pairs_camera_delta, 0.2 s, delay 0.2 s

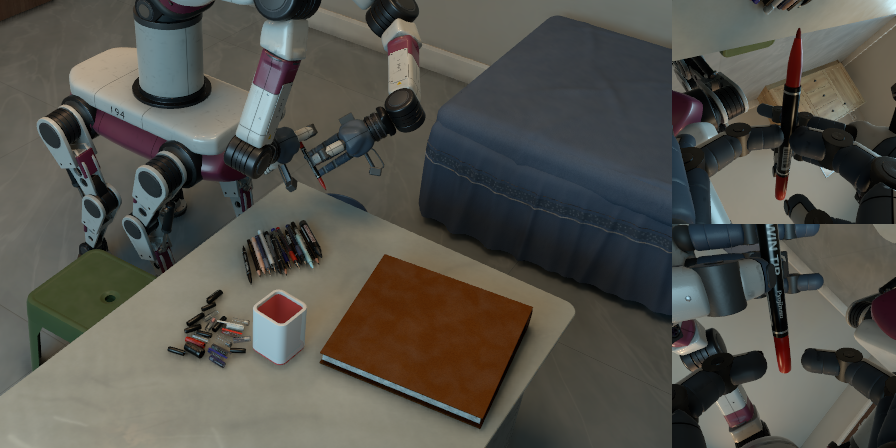R -81 -181 1929, 38 -21 90, -80 42 44, 22, tips 0 -21 129, 23 100 131, 0 19 130, -23 101 130. L -55 -130 1930, -87 48 14, -12 7 -99, 3, tips 0 13 129, 23 -89 140, 0 -8 132, -23 -77 146. Camera 1240, 6 -79 -61

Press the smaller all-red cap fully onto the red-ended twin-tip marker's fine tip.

R: position x=-23 y=+25 z=-40 rotation rx=-3.2 ry=-1.2 rz=+3.6 grip=+39 thumb thumb_x=+0 thumb_y=-18 thumb_z=+10 index index_x=+0 index_y=+3 index_z=-3 middle middle_x=+0 middle_y=+25 middle_z=+16 ring ring_x=+0 ring_y=+2 ring_z=-2 | L: position x=+0 y=+0 z=+0 grip=-3 thumb thumb_x=+0 thumb_y=-7 thumb_z=-5 index index_x=+0 index_y=-1 index_z=-1 middle middle_x=+0 middle_y=+10 middle_z=-5 ring ring_x=+0 ring_y=+0 ring_z=+0
